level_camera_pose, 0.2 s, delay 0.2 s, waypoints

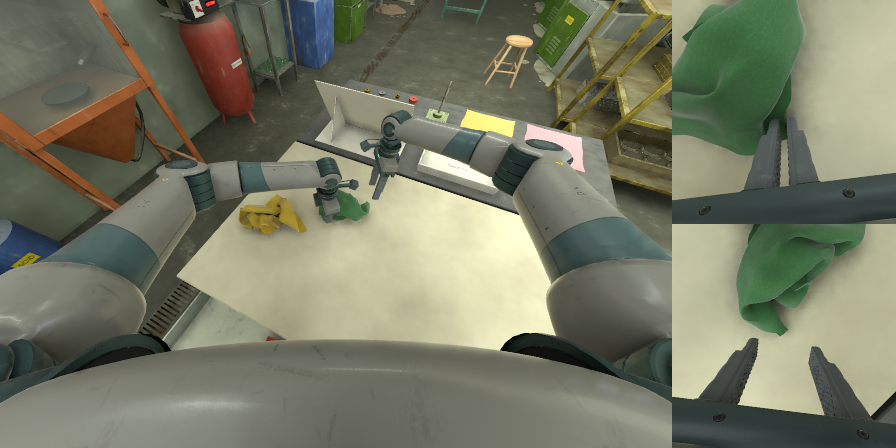R 146 657 564, -12 99 -8, -8 7 99, 64. L -32 722 475, -2 100 7, 29 7 -95, 9. Base. Head 0 58. Camera 1558, 0 85 53, 100 0 0
R536664391488599492492507599064 L492680369498600507529507405009 B500500500 E500500

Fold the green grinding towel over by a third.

R536664391489599493496506600064 L492679369498600507529507405007
